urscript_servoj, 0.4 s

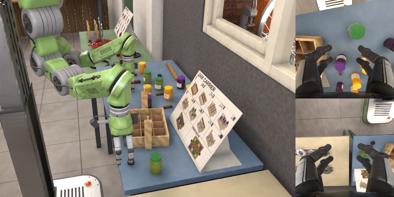R joints 60 -12 81 45 116 153 -34, 296 -569 240, 0 0 -100, 0 100 0, 66, tips 18 -41 147, 18 41 147, -18 41 147, -18 -41 147. L joints -12 -11 36 90 118 153 30, 437 109 130, 0 -4 -100, 15 99 -4, 65, tips 19 41 147, 18 -40 147, -18 -41 147, -18 41 147. Torso joints 800. Base. Camera 209 -1306 841, 20 85 -48, 97 -23 -1
servoj([1.0479, -0.2045, 1.4219, 0.7860, 2.0215, 2.6720, -0.6005]) # right
rq_move(121) # right
set_thumb([0.018, -0.041, 0.147]) # right
set_index([0.018, 0.041, 0.147]) # right
set_middle([-0.018, 0.041, 0.147]) # right
set_ring([-0.018, -0.041, 0.147]) # right
servoj([-0.2164, -0.1920, 0.6334, 1.5689, 2.0618, 2.6689, 0.5286]) # left
rq_move(123) # left
set_thumb([0.019, 0.041, 0.147]) # left
set_index([0.018, -0.040, 0.147]) # left
set_middle([-0.018, -0.041, 0.147]) # left
set_ring([-0.018, 0.041, 0.147]) # left
set_torso([0.800])
set_base([0.000, 0.000, 0.0000])

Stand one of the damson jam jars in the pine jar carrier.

servoj([1.0476, -0.2039, 1.4208, 0.7867, 2.0216, 2.6711, -0.5996]) # right
rq_move(122) # right
servoj([0.0397, -0.2020, 0.6930, 1.5023, 2.0546, 2.6460, 0.2802]) # left
set_index([0.018, -0.041, 0.147]) # left
set_middle([-0.018, -0.040, 0.147]) # left
set_base([0.000, 0.000, -0.0002])
